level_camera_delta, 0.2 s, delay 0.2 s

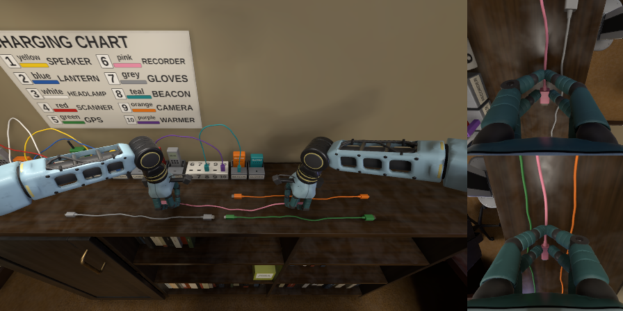R 194 531 339, -6 100 1, 1 -1 100, 0, tips 19 -3 131, 19 6 132, -19 11 131, -19 -11 131. L -203 529 340, 6 100 1, 0 1 -100, 0, tips 18 4 131, 19 -6 131, -19 -14 131, -19 13 131. Base. Head 0 43. Camera 571, 0 68 73, 100 0 0

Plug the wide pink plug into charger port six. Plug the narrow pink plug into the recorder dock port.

R490466499507511550500t500530479i500459465m500461470r500539470 L516461500509497449501t500472480i500540466m500540471r500460471 B500500500 E500500
